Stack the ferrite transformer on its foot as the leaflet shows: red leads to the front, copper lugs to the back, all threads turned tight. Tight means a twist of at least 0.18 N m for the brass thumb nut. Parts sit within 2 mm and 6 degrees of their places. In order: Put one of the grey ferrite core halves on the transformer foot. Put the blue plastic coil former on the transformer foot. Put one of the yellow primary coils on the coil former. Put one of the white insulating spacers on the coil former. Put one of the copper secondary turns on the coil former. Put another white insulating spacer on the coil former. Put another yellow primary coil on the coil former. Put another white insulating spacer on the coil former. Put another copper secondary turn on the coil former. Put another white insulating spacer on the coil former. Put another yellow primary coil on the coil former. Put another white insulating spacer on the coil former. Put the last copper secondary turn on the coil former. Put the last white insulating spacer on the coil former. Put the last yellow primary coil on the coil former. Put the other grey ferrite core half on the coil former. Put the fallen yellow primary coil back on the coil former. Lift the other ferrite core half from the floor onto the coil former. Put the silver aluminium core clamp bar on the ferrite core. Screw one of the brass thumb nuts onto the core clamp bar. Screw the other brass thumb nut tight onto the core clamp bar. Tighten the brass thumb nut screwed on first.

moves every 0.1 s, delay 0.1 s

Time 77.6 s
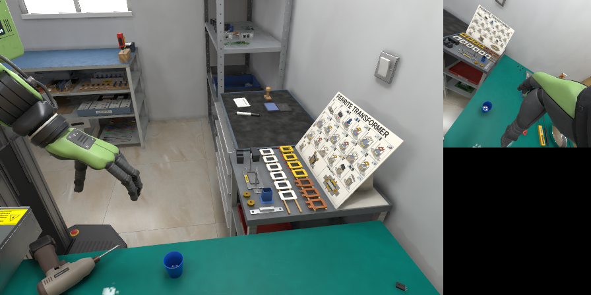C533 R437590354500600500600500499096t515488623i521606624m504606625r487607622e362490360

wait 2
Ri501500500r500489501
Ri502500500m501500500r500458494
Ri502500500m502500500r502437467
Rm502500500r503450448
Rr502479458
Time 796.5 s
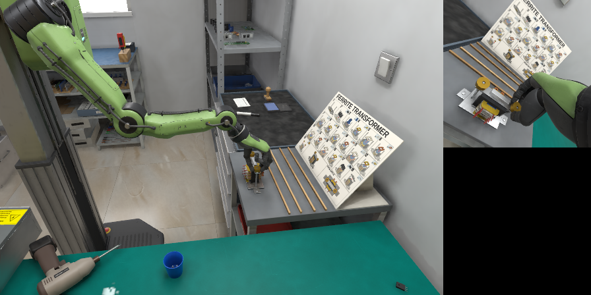C533 R524643440503599489600497506016t512530624i524560625m506562625r490542556e426593434

R501499499503504500500r500501499
Ri495483493
hold
Rt511536483
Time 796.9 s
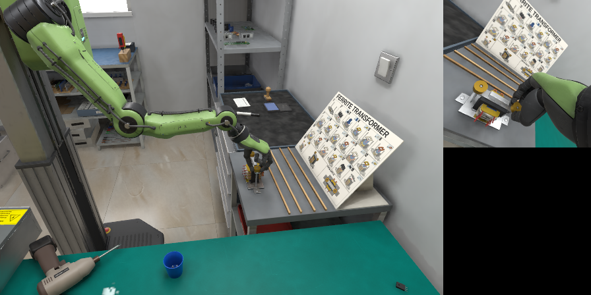C533 R524643441503600491600497503015t510530624i523559625m505562625r490543555e426593434

R501499498502503500500
R501499498505507500500
R501499497506510500500
R501499497507511500500
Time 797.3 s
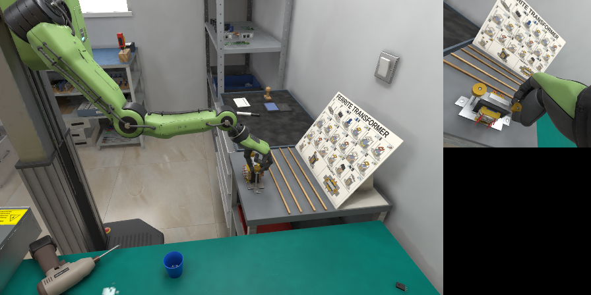C533 R524643441502600497600497495016t509530624i523559625m505562625r490543555e426593433

R500499497506509500500t514537483i498482492m500483492
R500499498
Rt516537483
hold
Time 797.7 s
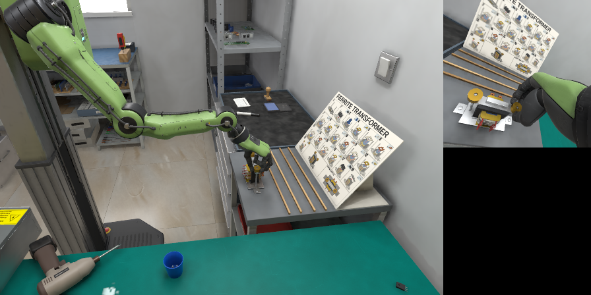C533 R524643440502600502599498487015t509530624i526557625m507562625r490543555e426593433

Rt516537482m499482491
R501499499502503500500
R500499499505507500500
R500499499507510499500t517537482m497481491
R500499499508511499500
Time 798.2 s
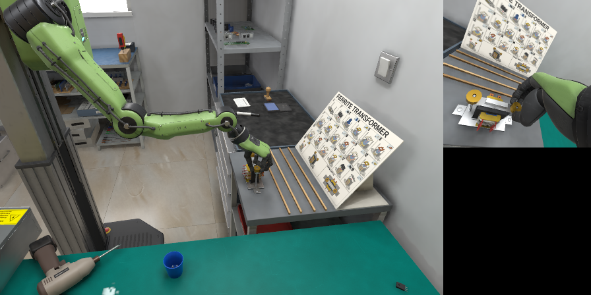C533 R524643440503600506598498481015t510530624i526558625m509562625r490543555e426593432

R500499499506509499500t518538482
Rt509536483m496480490
Rt501527487m496480490
hold
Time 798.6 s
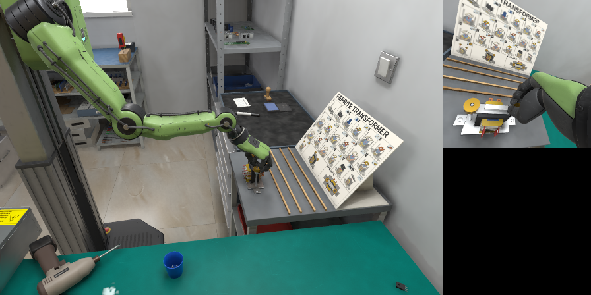C533 R525643441505599512596499472006t523537622i525554624m506562625r490543555e425593432

R499500497500501501500t501527487i496489495
R499500496i497492496m506482491
hold
R498500494502504500500t501527487m504480490
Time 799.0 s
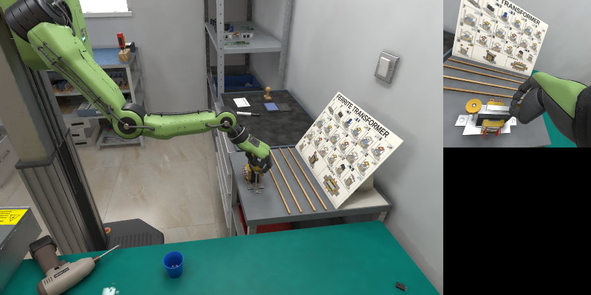C533 R525643441505599512596499472004t521538622i523552623m503562625r490543555e426593433

R498500494504508500500
R498500494506510500500t499527487i497492497m500479489
R497500493507511499500
R497500492506509499500
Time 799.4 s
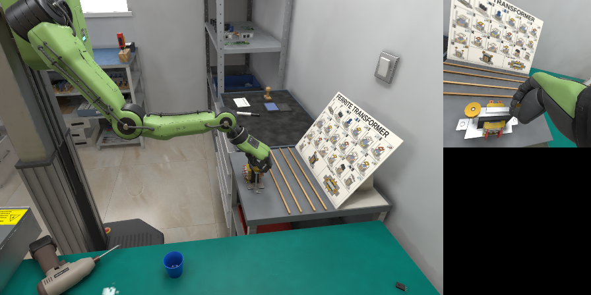C533 R525643441507598518593500463005t519537623i522551623m503563625r490543555e424594432

R497500491503506501500
Rt502529485i499490495m502482492
hold
hold
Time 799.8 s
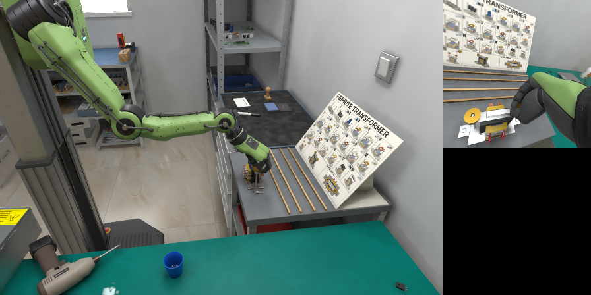C533 R525643441509597521591501458004t519536623i522546621m505563625r490543555e424594431

Rt499516494i499498499m500490496
Rt499500500i499500500m498500500
Rt499499500i499502500m498501500
Rt499497500i500503500m499502500
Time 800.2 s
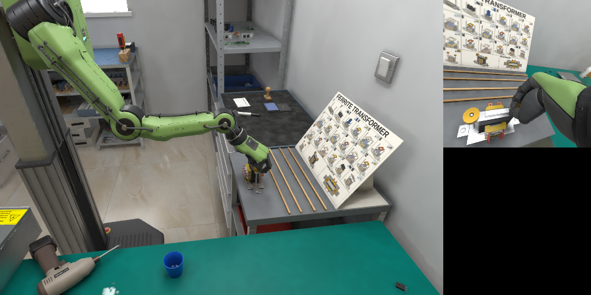C533 R525643441509597521591501457005t519535623i522546621m505564625r490543555e424594431

Rt499495500i500505500m499503499
Rt499489501i501515503m500507500r500499503
R498500493t497484502i501522504m501511500r500498506
R498500493t496481502i502529504m502506500r500497507
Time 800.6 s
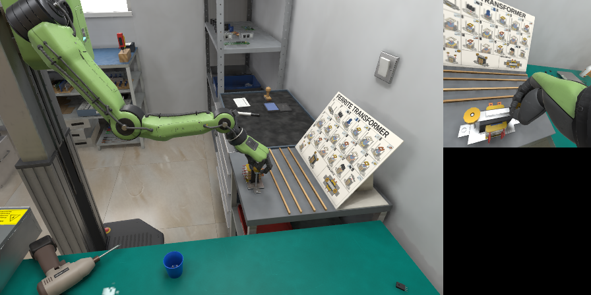C533 R525643441509597522590501457009t518536622i522548620m504570625r490542557e424594431

Rt497480502i502534505m502500500r500499506
Rt499496500i501535504m501497500r500500504
Rt500503500i499531502r500500503
R502502500500500500500t500506500i499498500
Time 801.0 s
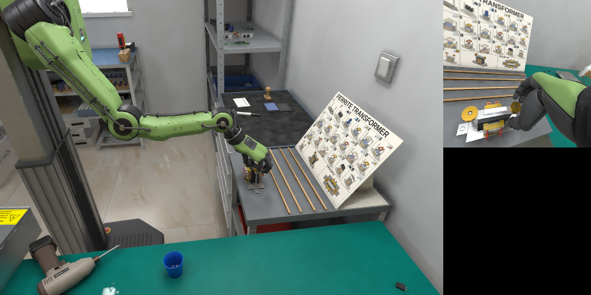C533 R524642439509597521590501456045t515516624i524579625m506573625r490540564e424594430

R500499505i500486501
Ri501485501
R499500501500500500500
R500501498i500497500
